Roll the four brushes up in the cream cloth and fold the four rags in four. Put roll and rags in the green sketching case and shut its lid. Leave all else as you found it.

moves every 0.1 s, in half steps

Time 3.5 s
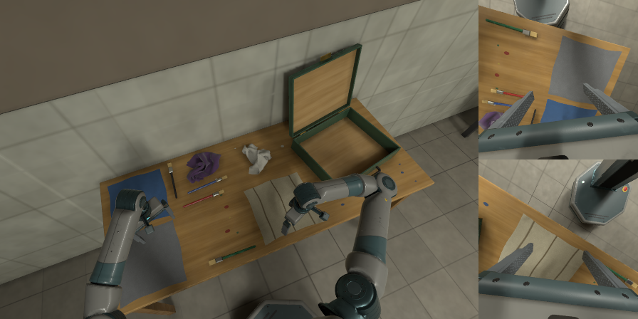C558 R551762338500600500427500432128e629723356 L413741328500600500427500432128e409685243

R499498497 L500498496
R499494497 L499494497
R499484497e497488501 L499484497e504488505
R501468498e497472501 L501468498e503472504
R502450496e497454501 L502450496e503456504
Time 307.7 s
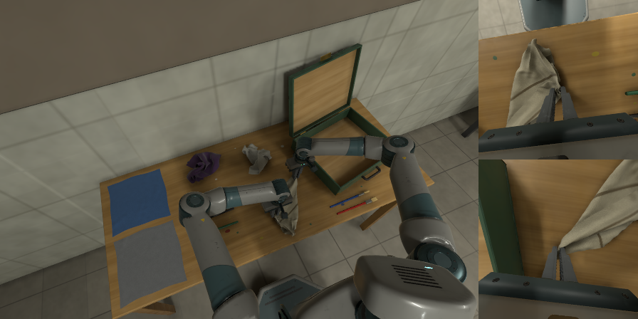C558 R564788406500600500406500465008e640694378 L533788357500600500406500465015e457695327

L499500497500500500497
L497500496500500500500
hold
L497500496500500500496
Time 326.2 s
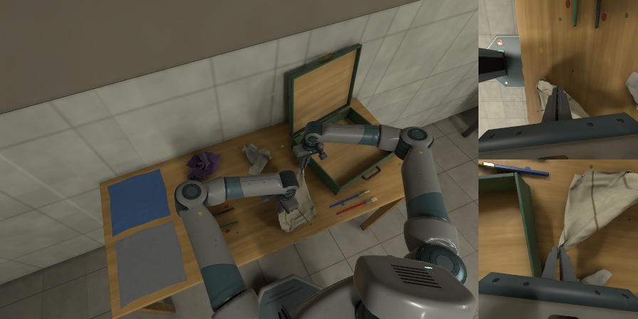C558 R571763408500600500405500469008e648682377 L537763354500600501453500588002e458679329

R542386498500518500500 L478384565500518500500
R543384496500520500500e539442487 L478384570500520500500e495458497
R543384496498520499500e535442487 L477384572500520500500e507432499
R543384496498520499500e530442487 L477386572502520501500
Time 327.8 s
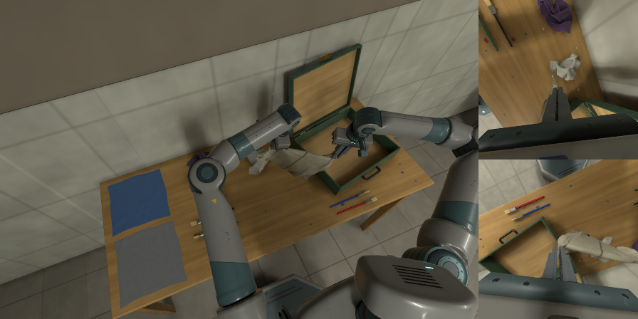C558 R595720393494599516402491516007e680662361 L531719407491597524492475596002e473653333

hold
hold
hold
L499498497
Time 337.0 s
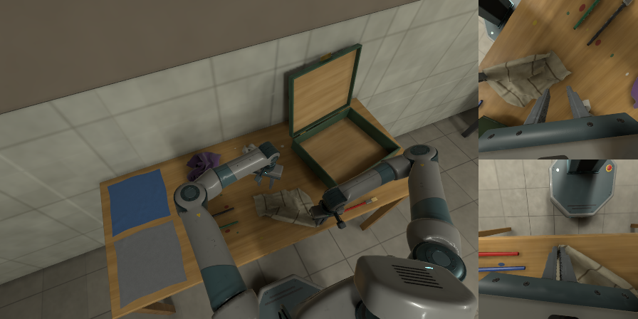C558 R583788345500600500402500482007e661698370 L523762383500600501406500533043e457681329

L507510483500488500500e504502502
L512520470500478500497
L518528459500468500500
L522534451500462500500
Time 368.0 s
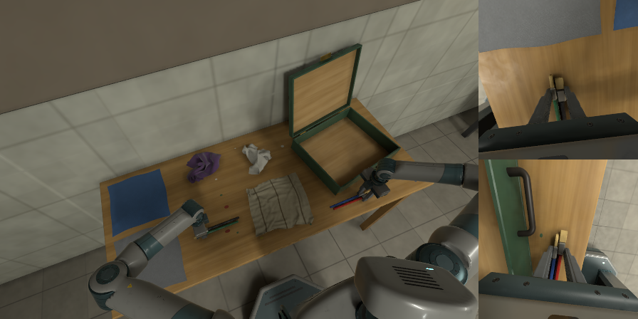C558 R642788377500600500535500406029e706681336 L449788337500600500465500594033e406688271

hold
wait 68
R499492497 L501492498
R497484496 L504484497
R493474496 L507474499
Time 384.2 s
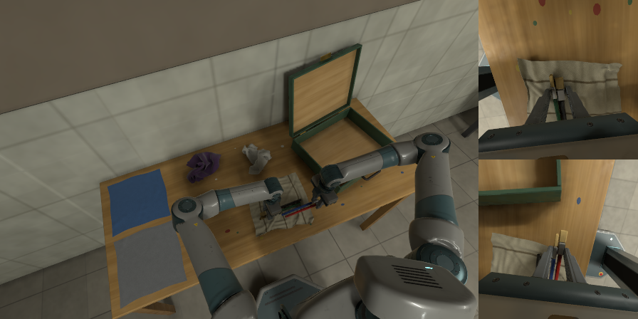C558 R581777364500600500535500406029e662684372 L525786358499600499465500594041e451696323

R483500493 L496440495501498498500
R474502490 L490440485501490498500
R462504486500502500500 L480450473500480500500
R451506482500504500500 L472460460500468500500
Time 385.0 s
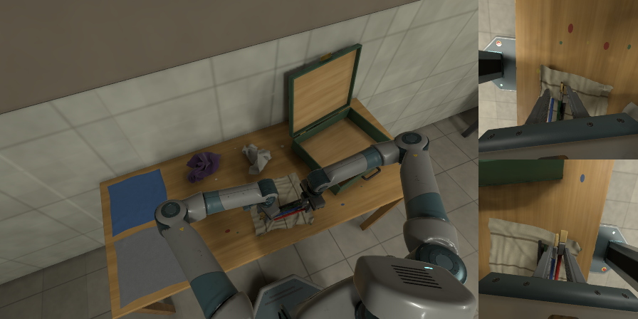C558 R568779360500600500531500405029e647688377 L518772348500600500440500580041e441689317

R439510478502506501500e432512515 L464478449500456500500e459486471
R449518481 L473482458497466501500e468494476
R460526485 L481488469497476501500
R474532490500502500500 L491492484
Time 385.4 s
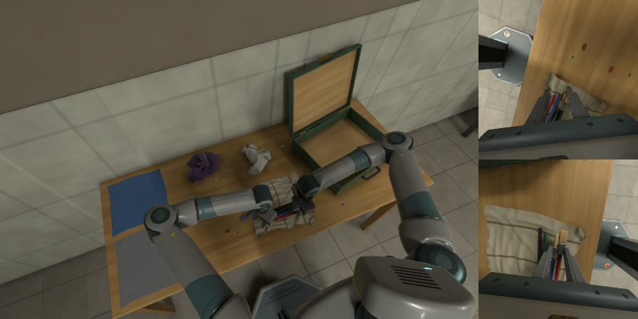C558 R559782357500600501529501404029e637690379 L513769341500600500424500566041e435688313

R484534496
R493528496
R499522497
R501512498
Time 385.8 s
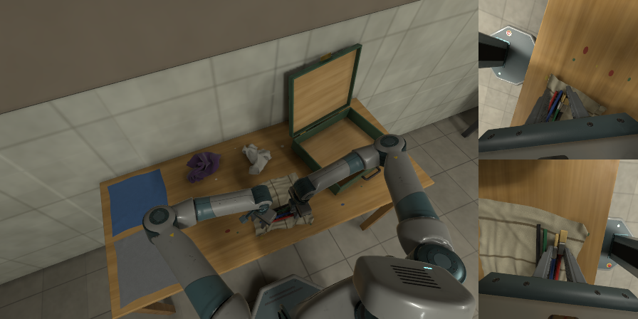C558 R557787357500600501528500404029e634694379 L513769340500600499423500564041e435688312

hold
L499498497
hold
hold
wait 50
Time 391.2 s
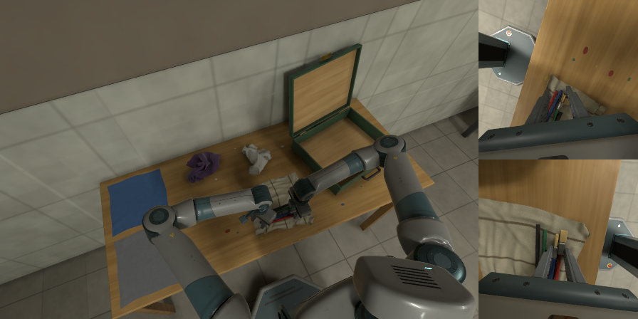C558 R557788357500600501528501404029e634695379 L513769340500600499423500564041e434688312

R499498497500500500510
R499498497500500500507
hold
hold
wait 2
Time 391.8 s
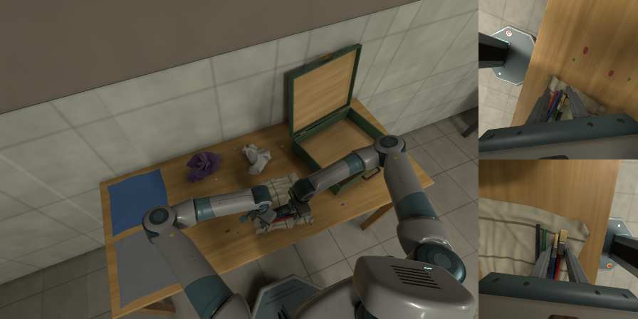C558 R557788357500600501528500404036e634695379 L513769340500600499423500564041e434688312

R501486498
R499476497500500500509
R494466499
R486464501500498500525
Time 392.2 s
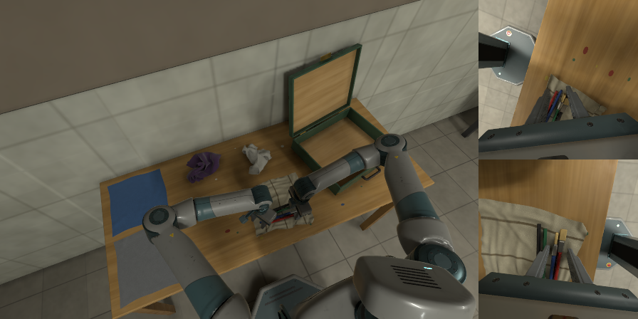C558 R556784357500600501528500404059e634693379 L513769340500600499423500564041e434688312

R473470503500496500500
R460480506500494500518
R453488506500492500500
R453490506500492500511
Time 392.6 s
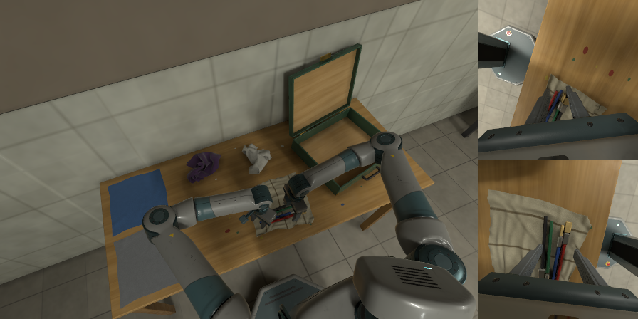C558 R550781358500600500532500405092e629691380 L513769340500600499423500564041e434688312

R458492506500492500500
R466494504
R478496502502496501500
hold
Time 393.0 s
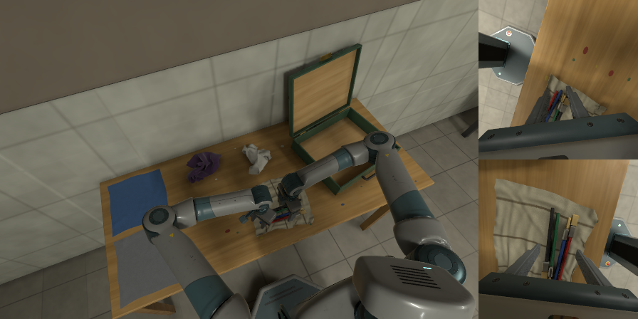C558 R545780359500600500535500406092e624691381 L513769340500600499423500564041e434688312

hold
hold
R499510497500502500497
R497522496500504500497
R497532496500504500497
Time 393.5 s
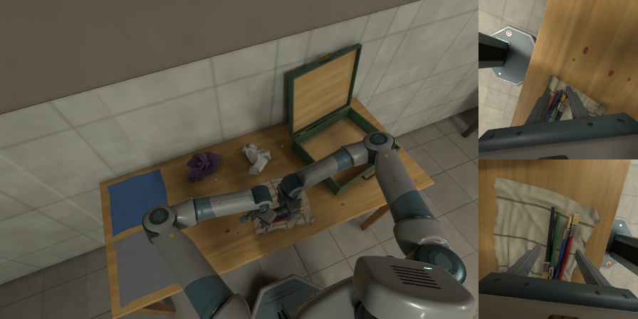C558 R545782359500600501534501406089e623692381 L513769340500600499423500564041e434688312

R496534498500504500500e490520497
R496528498500504500497e492514498
R496520498
R499510497500502500497
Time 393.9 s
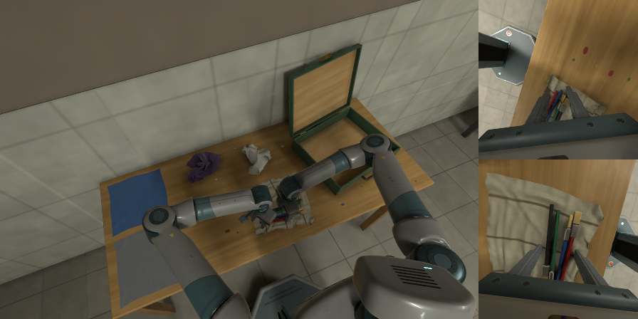C558 R544787359500600501532500405083e622694380 L513769340500600499423500564041e434688312

R501504498
R501500498500500500497
hold
R501498498500500500497
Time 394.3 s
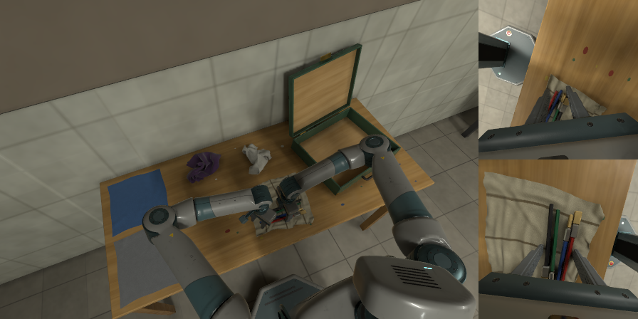C558 R544788359500600500532500405077e622695380 L513769340500600499423500564041e434688312

R500498500
R500498500500500500497
hold
R501498498500500500496
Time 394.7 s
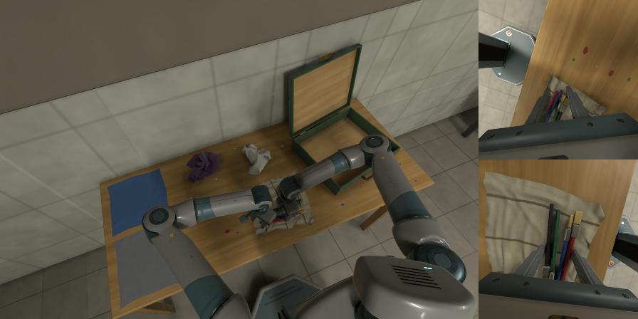C558 R544788359500600500532500405071e622695380 L513769340500600499423500564041e434688312

hold
R501498498500500500497
hold
hold
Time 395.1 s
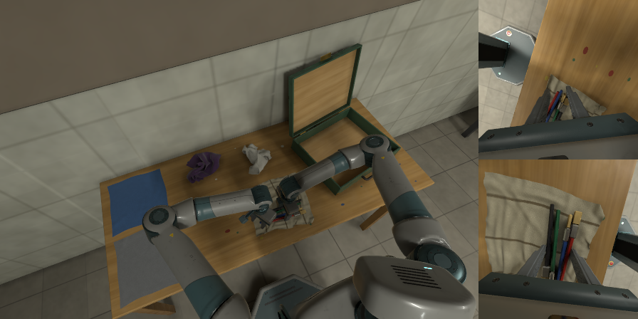C558 R544788359500600500532500405064e622695380 L513769340500600499423500564041e434688312

R500498500502500501497
R500498500502500501497
R500498500500500500497
hold
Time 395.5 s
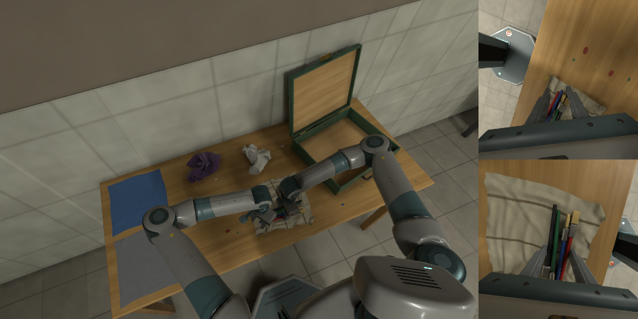C558 R544788359500600501532501405058e622695380 L513769340500600499423500564041e434688312

R498500499500500500497
hold
R501498498500500500497
R500498500
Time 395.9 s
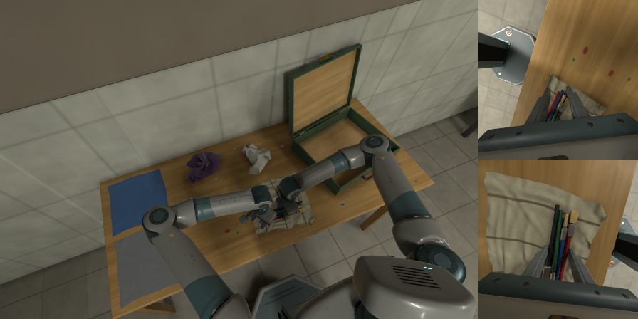C558 R544788359500600500532500405052e622695380 L513769340500600499423500564041e434688312

R500498500500500500497
hold
R501498498500500500497
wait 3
R501498498502500501503
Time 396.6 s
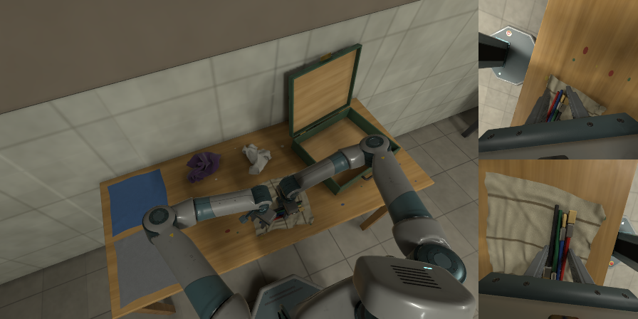C558 R544788359500600500532500405049e622695380 L513769340500600499423500564041e434688312

hold
R501498498500500500509
hold
hold
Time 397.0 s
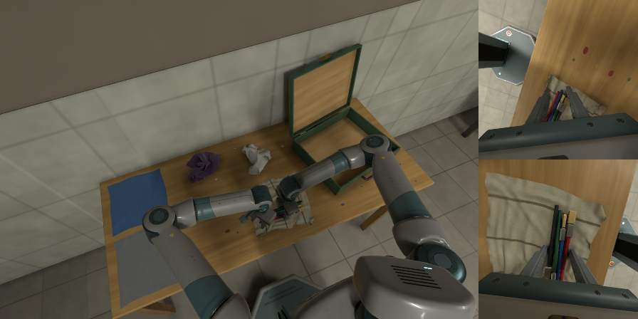C558 R544788359500600500532500405058e622695380 L513769340500600499423500564041e434688312

hold
hold
hold
R501488498
R501476498
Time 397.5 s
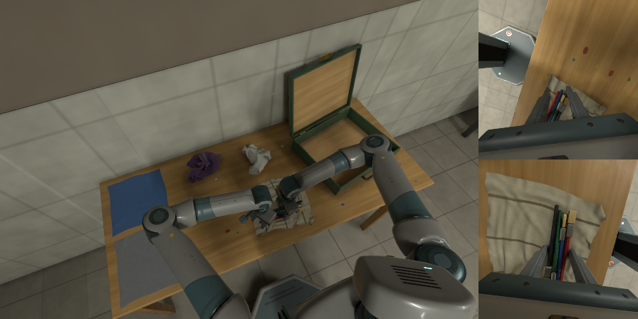C558 R544787359500600500532500405058e622695380 L513769340500600499423500564041e434688312

R504458497
R512450495500498500496 L500500496500504500500
R529454489500494500500 L501506489500512500500
R550468480500488500497 L502512483500522500497
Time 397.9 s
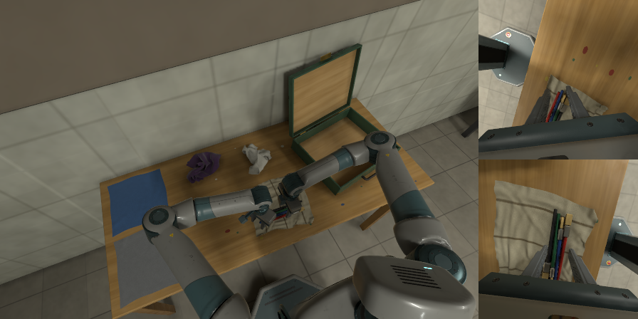C558 R546780358500600500533500406052e624690381 L513769340500600499425500567041e434688312

R567480473500482500497 L503516479500532500500
R579488468500478500497 L502518476500538500500
R584492464500476500497 L503520474500540500500
R586494463500476500497e573484488 L503520474500540500500
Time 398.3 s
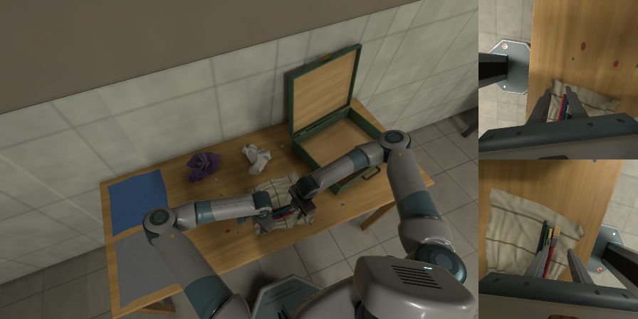C558 R559778354499600501545501411046e635688380 L513773336500600499441500581038e434689312

R586494463501478498497e574488486 L503520474500540500500
R583494466501478498497e570488484 L501518473500540500497
R572494469499480497497 L501516478500534500500
R557494474498484499497 L502512480501528498500
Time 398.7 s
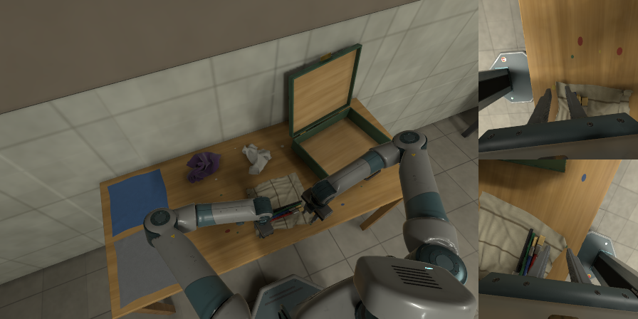C558 R572777349500600501555501417040e647686377 L514776332500600499460500592035e434690311

R536496483498490499496 L501508487500518500500
R519498490
hold
hold
hold
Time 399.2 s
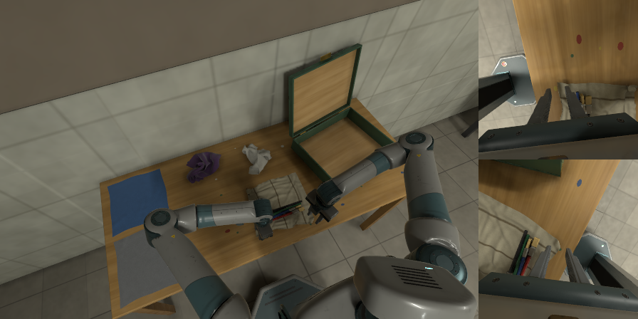C558 R576777347500600500558500419038e652686376 L514777331500600499465500594035e434691311

hold
hold
R498506499500508500500 L498508499
R500516500500518500500 L498518499501500498496
R500528500500530500500 L497532501
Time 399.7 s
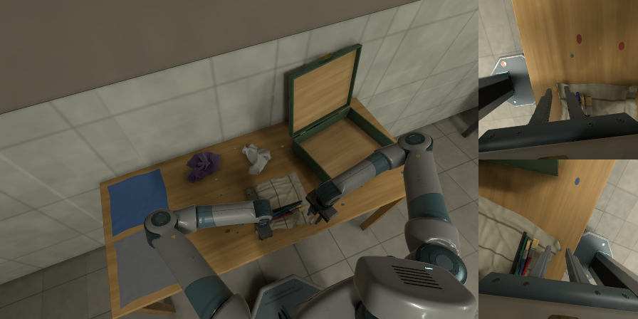C558 R576779347500600500553500415038e652687376 L513779331500600500465500594031e434692311

R503534499500536500500 L497538501
R503536499502534501500 L497540501
R503534499502528501500 L497536501
R501532498 L498530499
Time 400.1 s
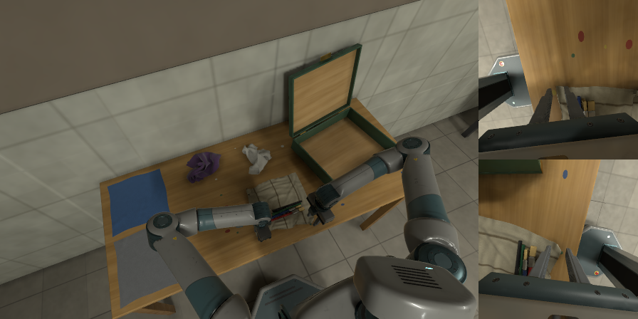C558 R576785348500600501537501407038e653692375 L513785332500600499465501594031e434696310

R501528498500508500500 L500524500
R499522497 L500518500
R498516499 L501514498
L499508497
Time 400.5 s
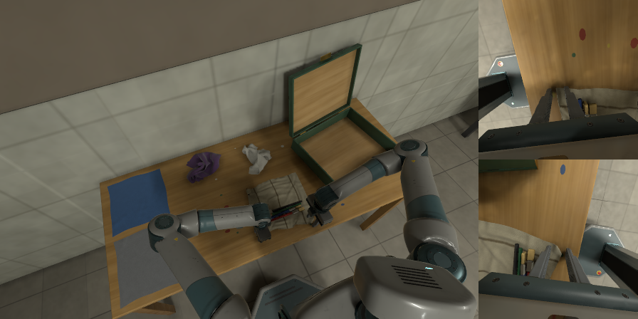C558 R576789348500600500535500406038e652695374 L513788332500600500465501594031e434699310

hold
hold
R501502498
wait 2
R499500502500500500495 L499500502499500502495
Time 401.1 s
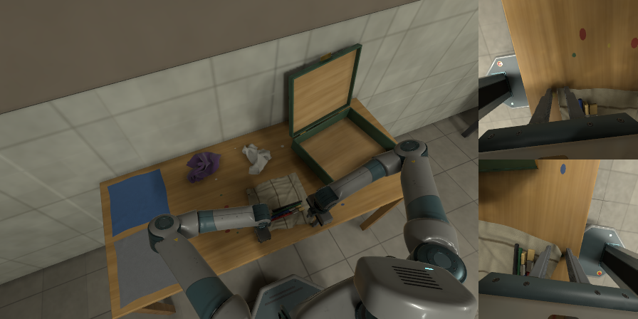C558 R576789348500600501535501406038e652696374 L513788332500600500465500594032e434699309

R497500505 L498500504
R495500509500500500495 L497500505
R496500511 L497500505500500500495
R496500511500500500495 L496500507
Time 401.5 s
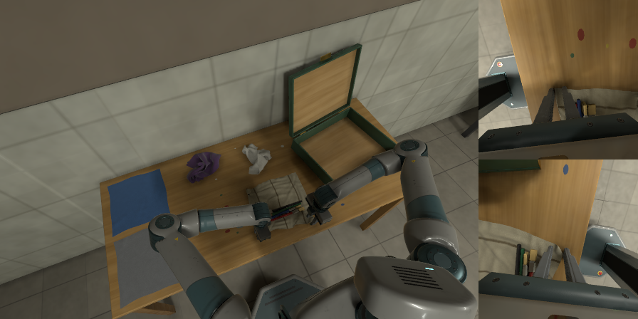C558 R575789349500600501535501406023e652695374 L513788333500600500465500594021e435699310

R497500510 L496500507500500500495
R495500509500500500495 L496500507
R496500507 L497500505500500500495
R497500505500500500495 L497500505
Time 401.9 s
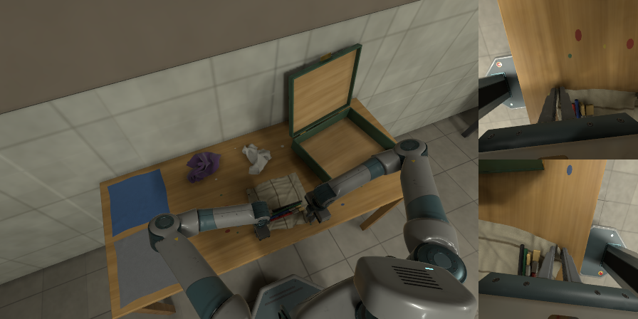C558 R575789351500600501535501406013e652695374 L512788334500600500465500594011e435698310

R497500505 L497500505500500500497
R498500504500500500496 L497500505
L499500502500500500497
R500500500500500500497 L500500500
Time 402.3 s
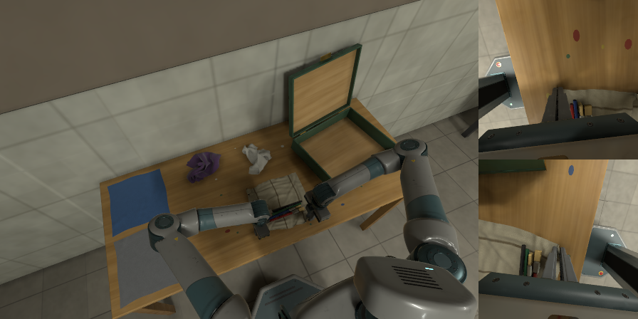C558 R574789352500600501535501406006e652695374 L512788335500600500465500594002e435698310

hold
hold
R502494501495500497500 L500494500495500497500
R502484505487500495500 L501488503487500495500e502486505
R501470510477500492500 L499480506477500492500e502480508
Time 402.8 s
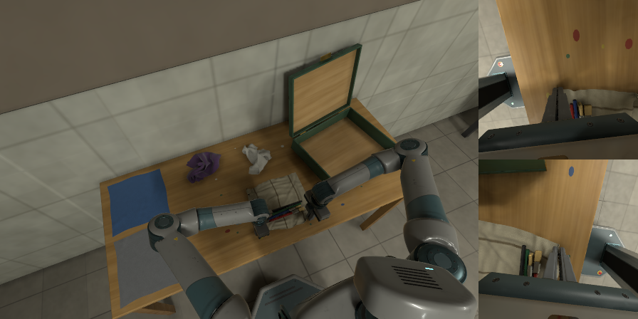C558 R575788352501600498535498406006e652694375 L512788336501600497465503594002e434698310

R501460514470500488500e484460512 L500474509472500489500
R499462518466500488500e477464513 L501474510466500488500
R496468523462500486497 L502476513464500487500
R497474526462500486500 L500480516460500485500
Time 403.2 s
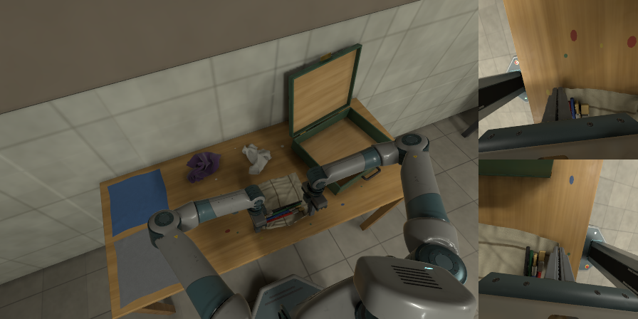C558 R575783355508598480534478409002e649688376 L512784338507598479466522591002e436695312

R496478528460500485500 L500482516460498485500
R496482528460500485504 L501484519460498485500
R495488529459500487500 L501488519460500485500
R495494529459500487500 L501492519460500485500
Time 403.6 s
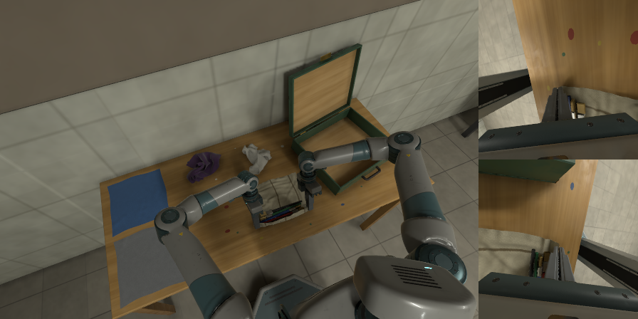C558 R574780360516589458531455416002e642689378 L512782341515589457468545583002e441698315

R495500529460500485500 L501496519460500485500
R496504528460500485500 L498498520460500485500
R495506527460500485500 L498500520460500485500
R495510527462500486500 L498504520460500485500
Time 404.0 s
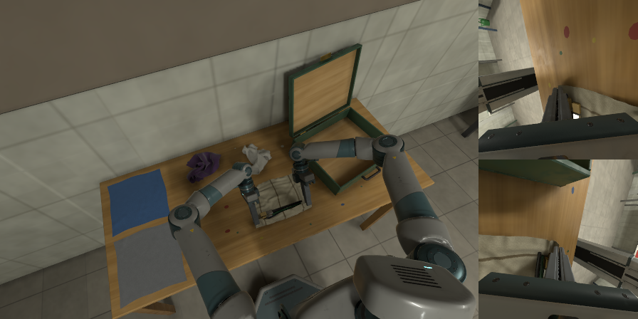C558 R573780366523575438526434429002e631695379 L511782345523575438473566570002e450704320

R493516526462500486500 L498508520462500486500
R495516522468500487500 L498510517467500489500
R495514518474500490500 L498508512474500490500
R497508510483498493500 L499504506483500493500
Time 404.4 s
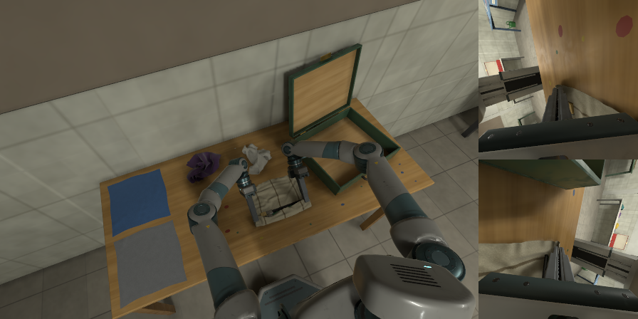C558 R572783370527559424521420444002e617704378 L511783348528559424479581555002e464711325

hold
hold
hold
hold
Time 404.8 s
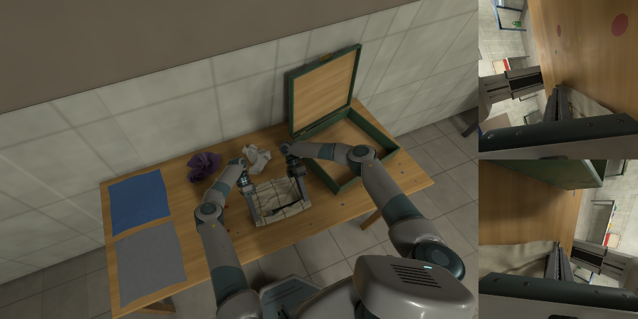C558 R572783371529556422520417447002e614706377 L511783349529556422481583552002e468713326

hold
R499502502 L497500501
R500504504498500499500 L495502504498500499500
R499506506 L494504506
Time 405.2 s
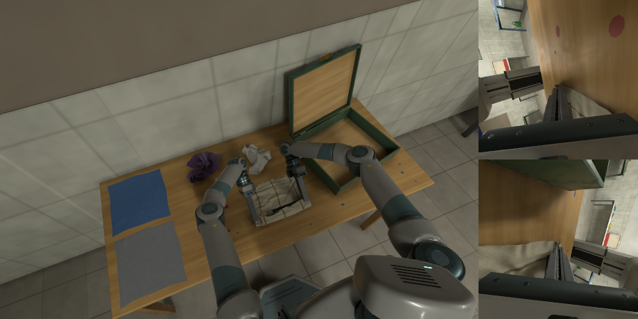C558 R572784372529556422520417448002e613707377 L511784350529555422481583552002e469713326

R498506508 L494506506
R499504506498500499500
hold
hold
